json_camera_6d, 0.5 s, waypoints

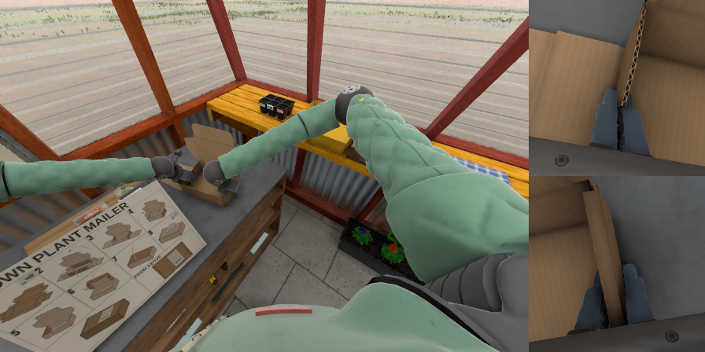R -146 67 819, 13 38 92, 93 28 -25, 15. L -353 4 879, 22 17 96, 92 29 -26, 3. Base. Head -13 47. Camera 1475, 0 -67 -74
{"right": {"position": [-0.146, 0.067, 0.819], "rotation": [0.350, -0.883, 0.313, 0.927, 0.280, -0.248], "gripper": 0.015}, "left": {"position": [-0.353, 0.004, 0.879], "rotation": [0.320, -0.943, 0.095, 0.922, 0.287, -0.259], "gripper": 0.003}, "base": [0.000, 0.000, 0.000], "head": [-0.221, 0.822]}

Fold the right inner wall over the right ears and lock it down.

{"right": {"position": [-0.143, 0.057, 0.821], "rotation": [0.317, -0.941, 0.119, 0.927, 0.281, -0.247], "gripper": 0.015}, "left": {"position": [-0.354, 0.006, 0.881], "rotation": [0.317, -0.945, 0.087, 0.922, 0.286, -0.260], "gripper": 0.005}, "base": [0.000, 0.000, -0.001], "head": [-0.221, 0.822]}
